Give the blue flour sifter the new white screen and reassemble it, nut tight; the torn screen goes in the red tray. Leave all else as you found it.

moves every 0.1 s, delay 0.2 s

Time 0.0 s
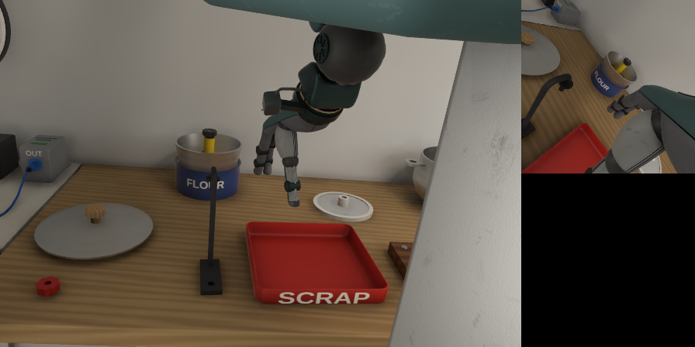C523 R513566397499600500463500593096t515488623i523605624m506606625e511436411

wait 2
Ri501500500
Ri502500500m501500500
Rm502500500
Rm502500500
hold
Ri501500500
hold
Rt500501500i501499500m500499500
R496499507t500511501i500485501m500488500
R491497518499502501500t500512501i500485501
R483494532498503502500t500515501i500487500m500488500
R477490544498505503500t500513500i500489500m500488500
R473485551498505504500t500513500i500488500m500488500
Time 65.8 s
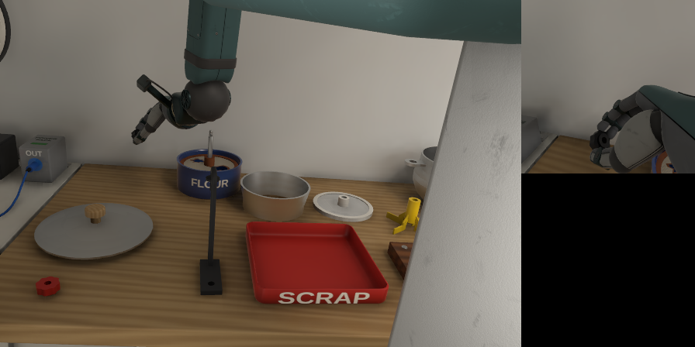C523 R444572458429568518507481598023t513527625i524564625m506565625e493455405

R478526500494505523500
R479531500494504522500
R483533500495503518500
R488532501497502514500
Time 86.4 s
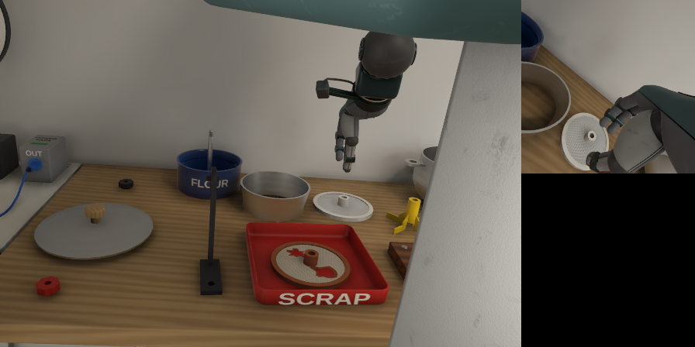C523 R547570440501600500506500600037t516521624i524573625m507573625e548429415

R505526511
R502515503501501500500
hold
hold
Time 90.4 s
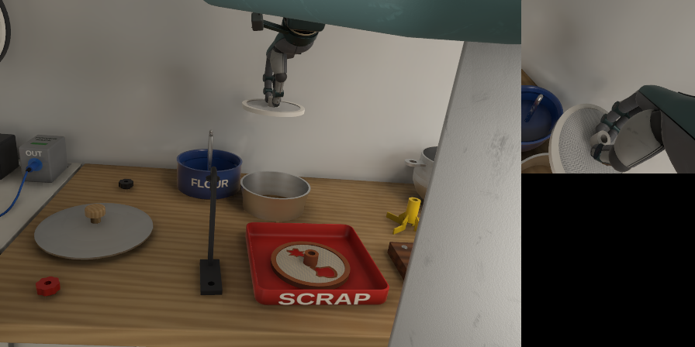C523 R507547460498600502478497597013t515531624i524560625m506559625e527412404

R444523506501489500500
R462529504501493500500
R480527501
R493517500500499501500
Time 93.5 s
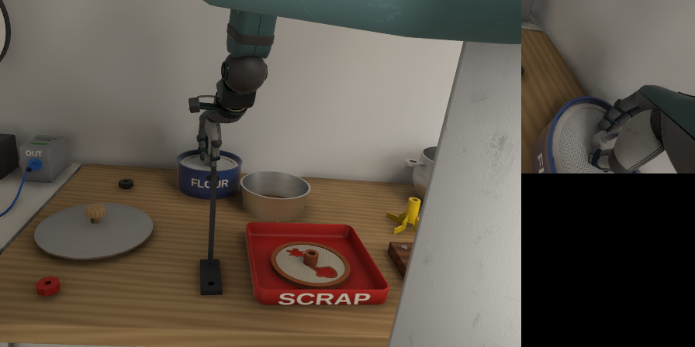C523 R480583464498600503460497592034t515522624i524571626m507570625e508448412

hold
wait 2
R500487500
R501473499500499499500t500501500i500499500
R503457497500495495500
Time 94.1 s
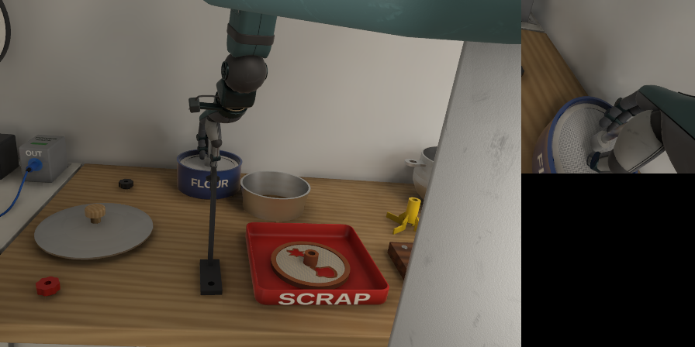C523 R480583464498600503460497592037t515521624i524573626m507572625e508448412

R505450493499489491500i500498500m500499500
R507454489499483486500t500501500
R508465485499478483500
R509476484498475481500t500501500m500499500
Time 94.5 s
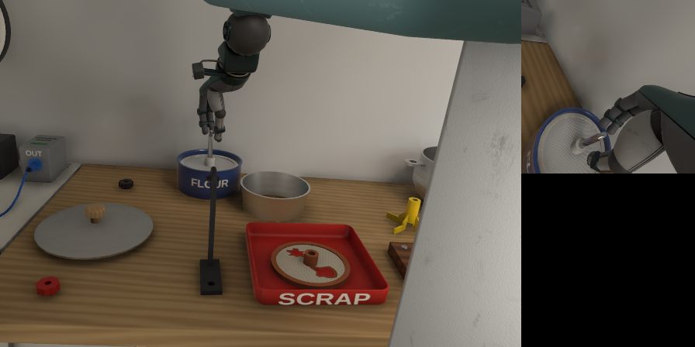C523 R481566462506600503451501587035t515522624i524571626m507572625e509433409

R510483484497474481500i500499500
R511490484497474482500t500504499i500497499m500498499
R511494484497474484500t500501500i500499500m500499500
R511497484497473485500t500504500i500498500m500498500
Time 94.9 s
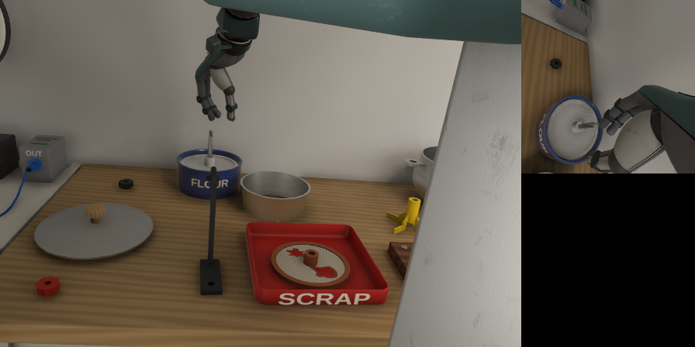C523 R486556456530595506426519565033t515523624i524570626m507571625e510421404

R511499483496473485500t500498500i500501500m500501500
R511502483496473486500t500500501m500499500
R512504484496472487500t500499500i500501500
R512506484495472488500
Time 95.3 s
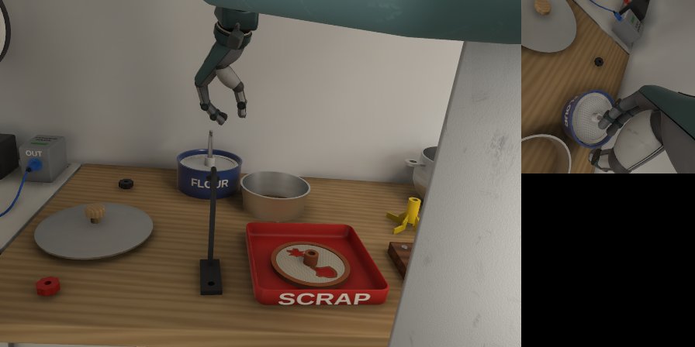C523 R491555449545588516414539533030t515525624i524569625m507570625e510417402

R513507483495472488500
R513510483494471489500
R513512483494471490500
R513515484494471491500
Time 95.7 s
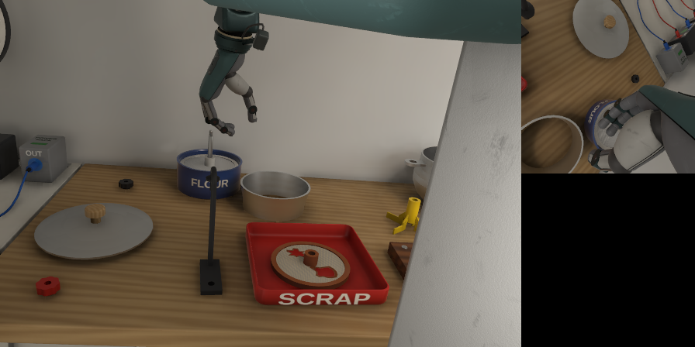C523 R496557443550581529416554495030t515524624i524570625m507569625e509417401

R514519484493471492500
R514525484493471493500
R513531485493473494500
R510532489494480496500
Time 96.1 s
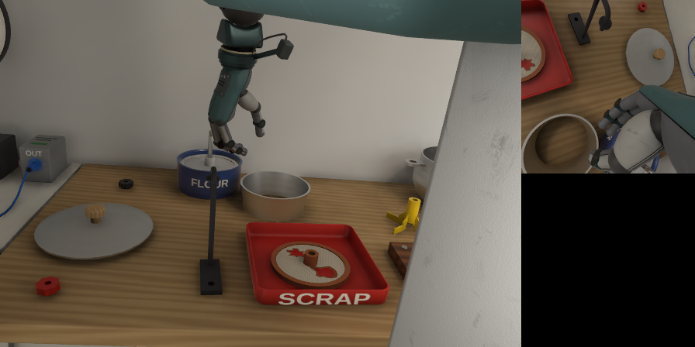C523 R501564436545579542433561457030t515524624i524570625m507569625e508421403

R506528493496488498500
R502517497
R501507499
R500500500500500500500
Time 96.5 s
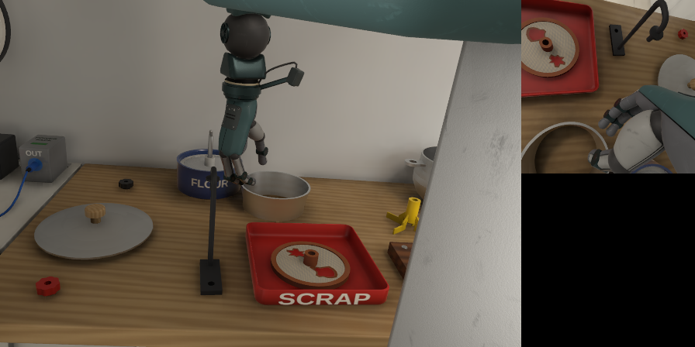C523 R504576432538580547450560438030t515524624i524570625m507569625e506431407

hold
R500501500
R500508501
R500516501t500504500i500495500m500496500
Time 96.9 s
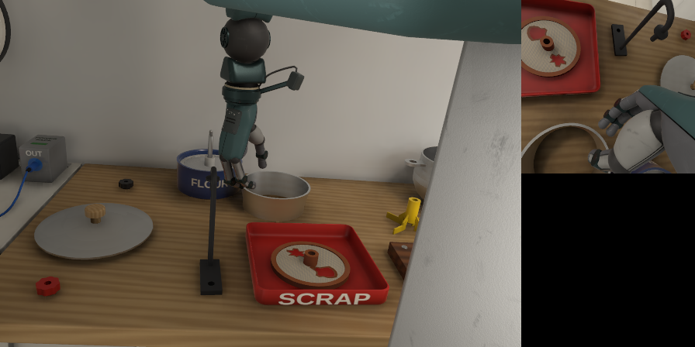C523 R504577432538580547450560438030t515524624i524570625m507569625e506432407

R500520500
R500521500t500504500i500495500m500495500
R500520500t500504500i500494500m500495500
R500518500i500495500m500496500
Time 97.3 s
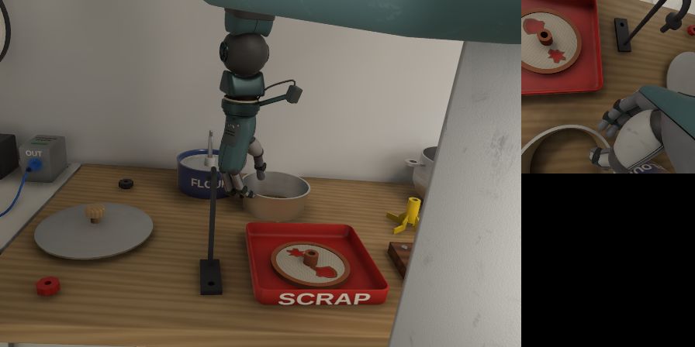C523 R504583432538580547450560438023t515527624i524566626m507566625e505437409

R500511500t500503500i500494500m500495500
Rt500503500i500494500m500495500
Rt500504500i500494500m500495500
R500500500t500504500i500494500m500495500
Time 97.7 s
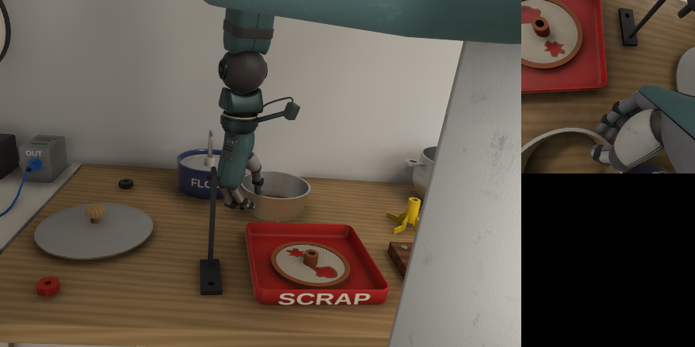C523 R504589432538580547450560438014t515531624i524559626m507560625e505444410

Rt500504500i500494499m500495500
Rt500504500i500498499m500495500
Rt500504500m500496500
Rt500504499i499497499m500499499
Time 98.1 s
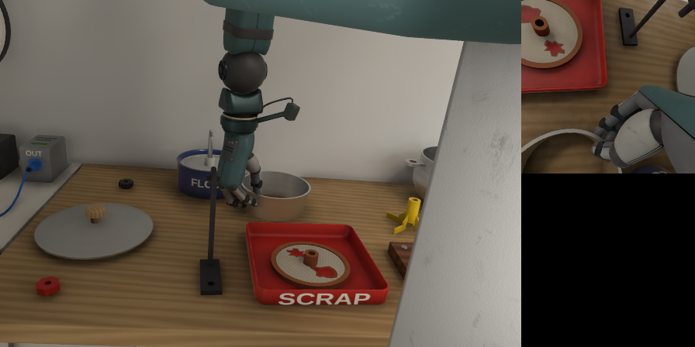C523 R504589432538580547450560438004t515535624i524553626m507554625e505444410

Rt501509497i499494499m499497498
Rt501513495i498492498m499495497
Rm499495497
Rt501514495i498492497m500494497
hold
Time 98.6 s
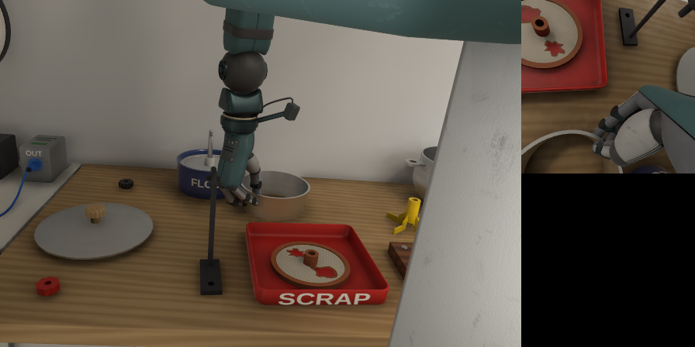C523 R504589432538580547450560438000t515537624i524551626m506552625e505444410

R500498500
R500497500m499493497
R500495499t502514495
R500486499
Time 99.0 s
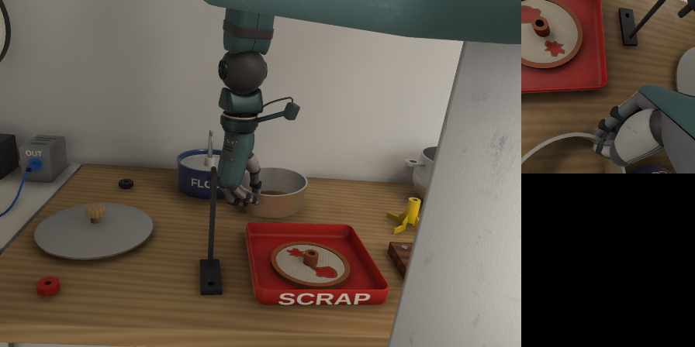C523 R504589432538580547450560438000t515537624i524551625m507552625e505444410

R500476500
R500471500
R500474500
R500483500
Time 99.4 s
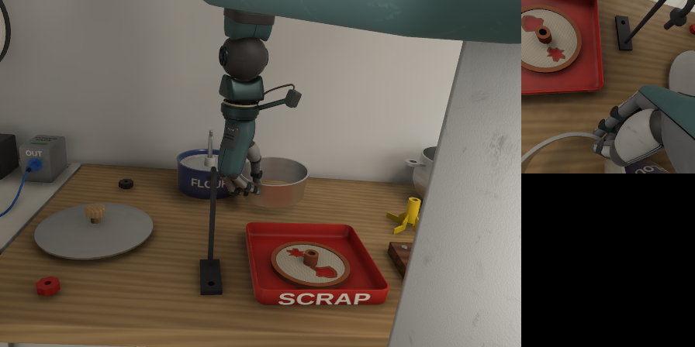C523 R504582432538580547450560438000t515537624i524551625m507552625e505439409

hold
hold
hold
R499489500
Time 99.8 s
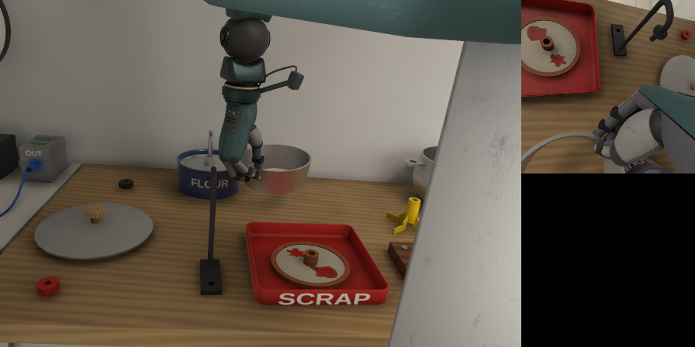C523 R504577432538580547450560438000t515537624i524551625m507552625e506432407

R497476501
R492461504501499500500
R485454507500497500500
R474452511500496500500
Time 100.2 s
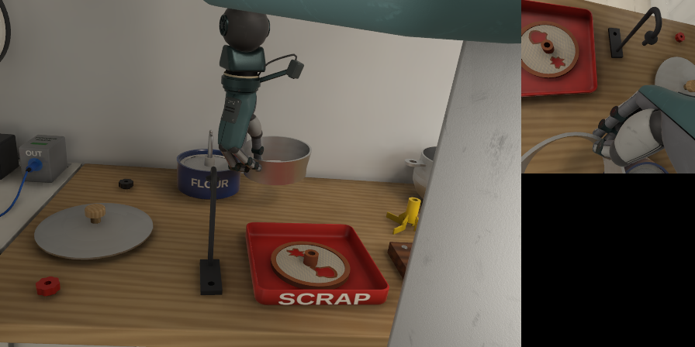C523 R503570433538580547450560438000t515537624i524551625m507552625e506428406

R464457515500495499500
R456467518499494499500
R451478521499493499500
R454493520500493499500
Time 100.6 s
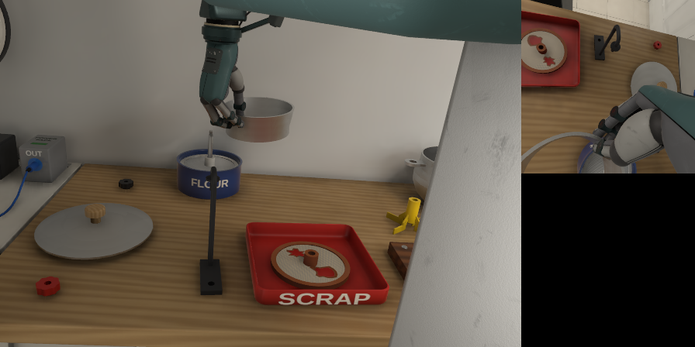C523 R492552438535580549454560434000t515537624i524551625m507552625e506416398

R460505517500494500500
R474514511500496500500
R486517506
R495512502
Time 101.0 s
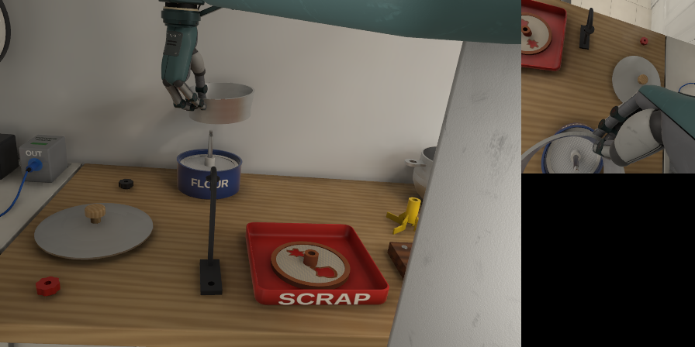C523 R474550446531580551461560430000t515537624i524551625m507552625e499420397

hold
R500500500
hold
R500502500
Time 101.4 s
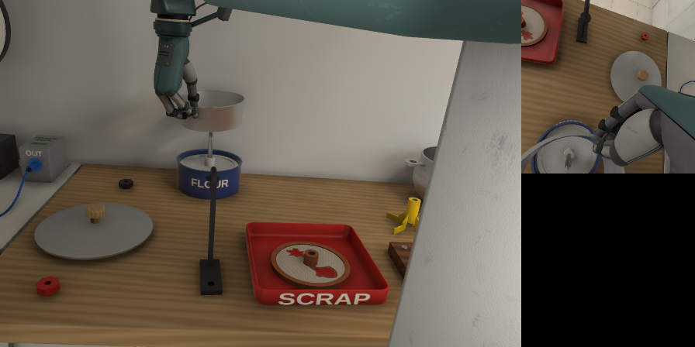C523 R472554447531580551461559430000t515537624i524550625m507552625e496426398

R500512500
R500524500
R500532500
R500535500
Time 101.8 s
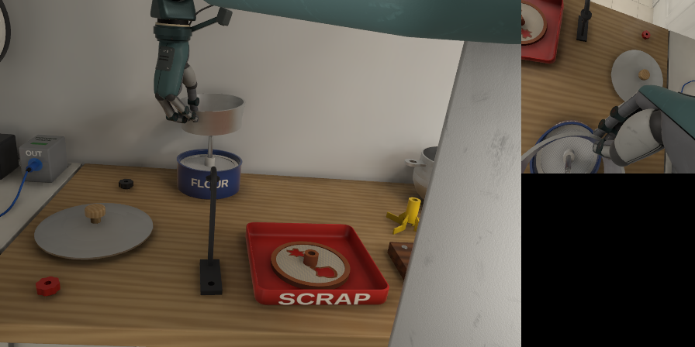C523 R472557447531580551461560430000t515537624i524550625m507552625e496427399

R500531500501499500500
R500525500
R500520500
R500517500
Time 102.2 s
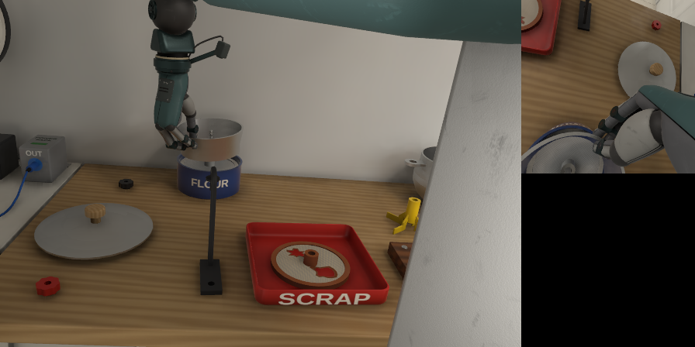C523 R472571447530580551462560429000t515537624i524550625m507552625e494438402

R500510500
hold
R501501499
hold
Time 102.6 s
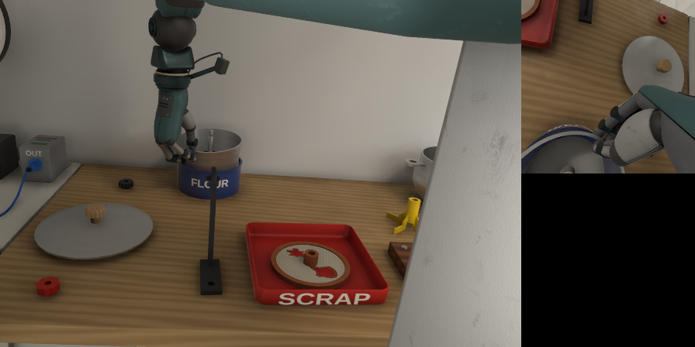C523 R472576448530580552462560430000t515537624i524550625m507551625e493444403

R501501500500500500500t502512496i498495498m499496498
Rt501504499i499498499m500499499
Rt500499500i500501500m500501500
R500500500t500497500i501503500m500504500
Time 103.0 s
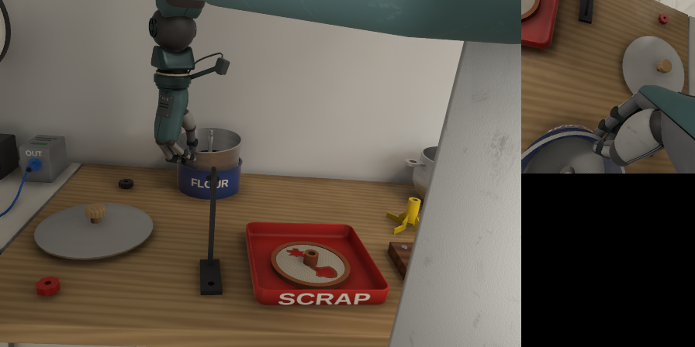C523 R472576447530580552462560430000t515537624i524550625m506551624e493444403

R500500500t500496499i500506500m500506500
Rt500487500i500518500m500516501
Rt500487500
Rt500494500i500511500
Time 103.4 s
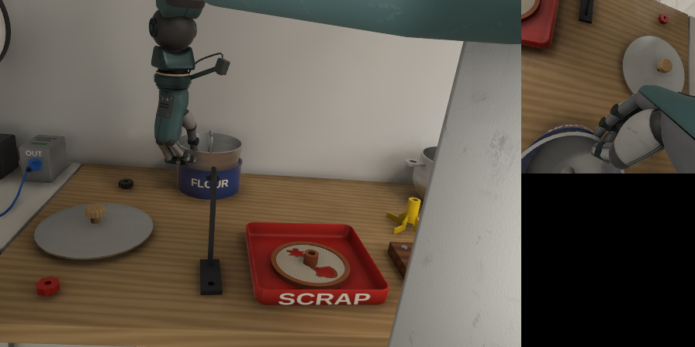C523 R472577448530580552462560430007t515533624i524554625m506556624e493444403

hold
hold
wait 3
R502487500500503500500
R506474500501507501500
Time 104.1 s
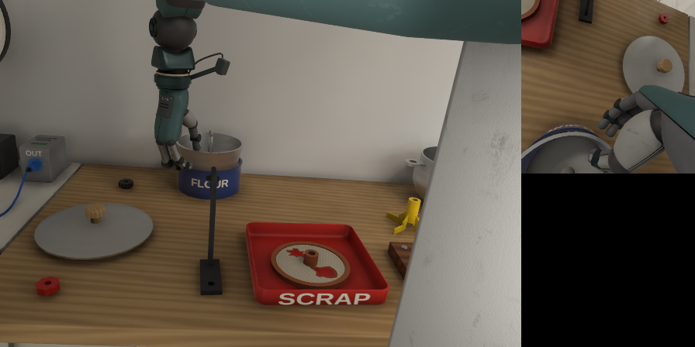C523 R472576448530580552462560430029t515525624i524568625m506568625e493444403

R514465499503516502500
R522466498504523503500
R526471499504528504500
R527478500504530505500
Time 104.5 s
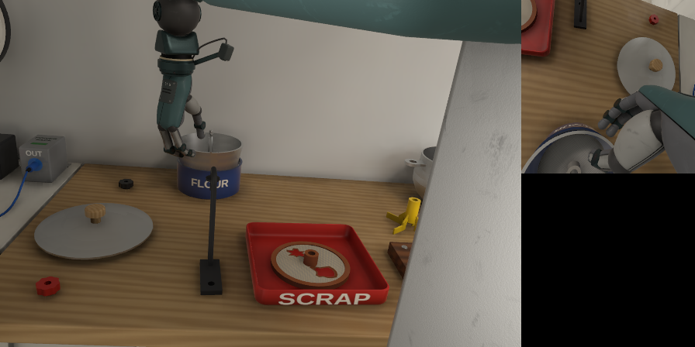C523 R475568447534580550453560435029t515525624i524568625m506568625e495435402

R527484500504530505500
R527487500504530506500i500501500m500501500
R528490500504530506500
R528491500504529506500t500499500m500501500
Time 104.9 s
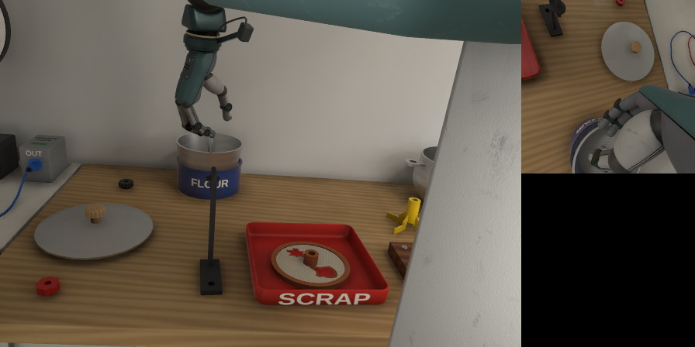C523 R486558446547579538429560464029t515525624i524568625m506568625e503423401

R529493499504529507500i500501500m500501500
R529494500504529507500i500501500m500501500
R530495500504529507500
R530495500503529508500t500499501i500501500m500501500
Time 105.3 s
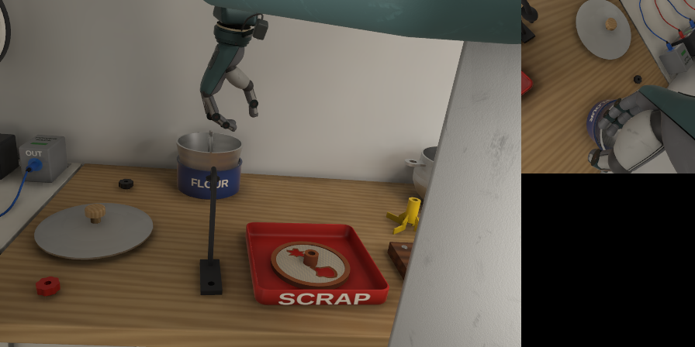C523 R497555445553582522416554500030t515524624i524569625m506569625e510416401

R530496499504529508500
R530497500504529508500t500498500i500501500m500501500
R531498500504529509500t500499500i500501500
R531499499504529509500t500499500i500501500m500501500
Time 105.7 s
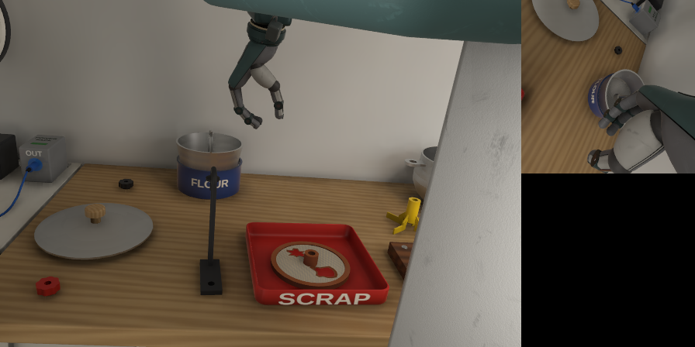C523 R509553443549587505419544539032t515523625i524570625m506571625e519412402

R532500499504528509500t500499500i500501500m500501500
R532500499505528509500t500499500i500501500m500501500
R532501499505528509500i500501500m500501500
R532501498505528510500t500499500i500501500m500501500
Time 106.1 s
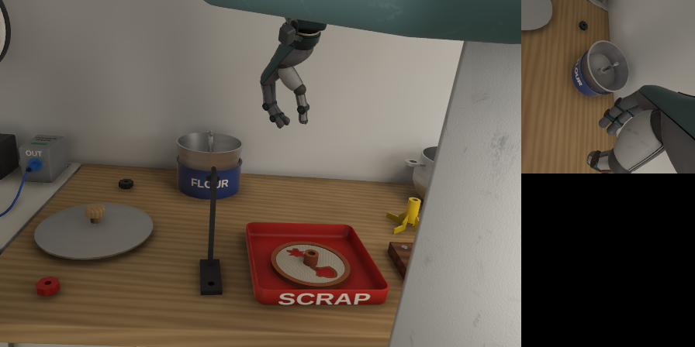C523 R520552442537593493437531571035t515522624i524571625m506572625e527410403

R533502498505528510500i500501500m500501500
R533503498506528510500
R533504497506527510500
R533505497506527511500
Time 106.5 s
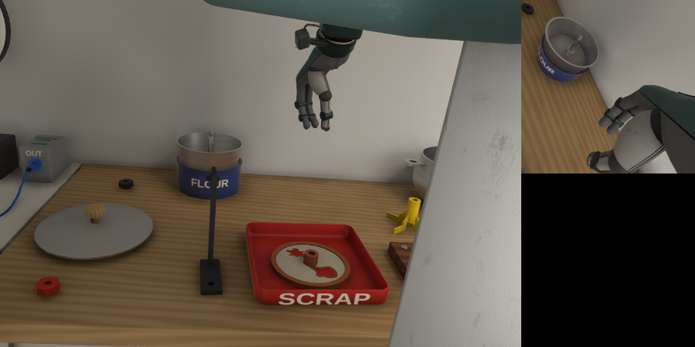C523 R532553441520597488467518593037t515521624i524573625m506573626e536410404

R534506497507527511500
R534507496507527511500
R534507496508527511500
R533508496508527511500
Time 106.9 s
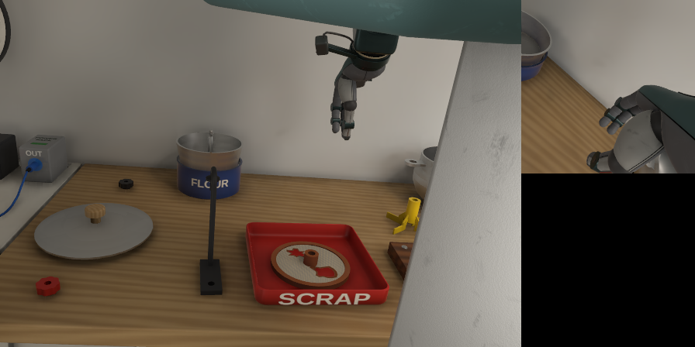C523 R544555439501600493504506600037t515521624i524573625m506573626e546413407

R533509495509526512500
R533511495509526512500
R533513495510526512500
R533515495511526512500
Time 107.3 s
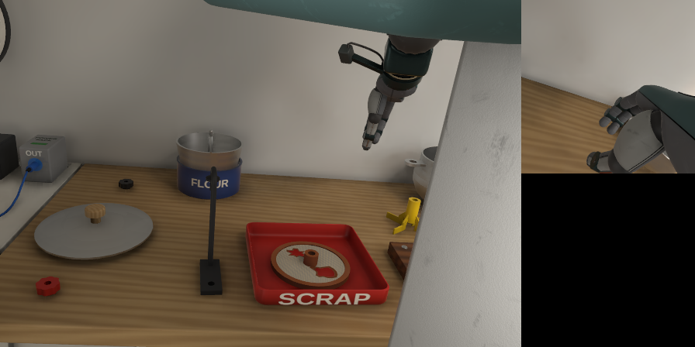C523 R557558438485598509541498591037t515521624i524573625m506573626e557419409

R533517494511525512500
R532520494511525513500
R532527494512524513500
R530532494512522512500
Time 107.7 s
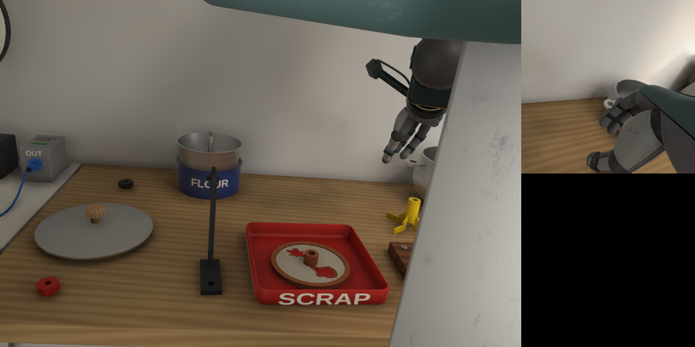C523 R569564436475592531571496570037t515521624i524573625m507573626e569431411

R522533496509516508500
R513528497505509505500
R506517498502504502500
hold
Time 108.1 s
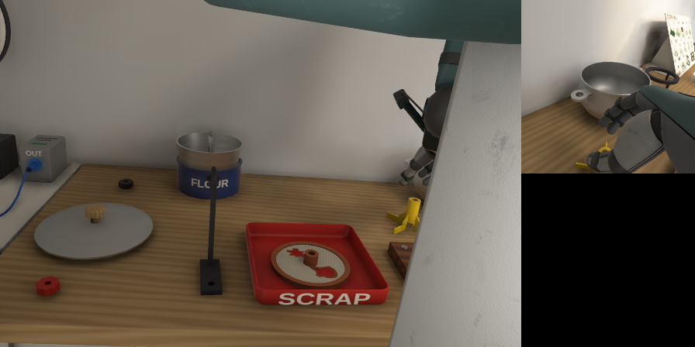C523 R580575435474581552589499545037t515521624i524573625m506573626e579449412

hold
hold
hold
hold
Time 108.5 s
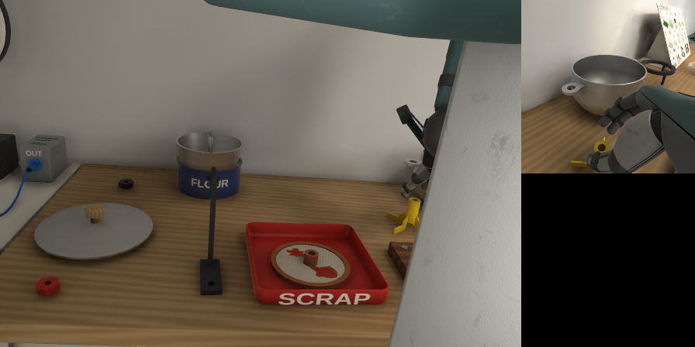C523 R581580434474580555591500542037t515521624i524573625m506573626e580454412

R500508500t500505500i500495500m500495500
R501515500
R501518501t500505500i500495500m500494500
R500517500t500505500i500495500m500494500
R500511500t500504500i500495500m500494500
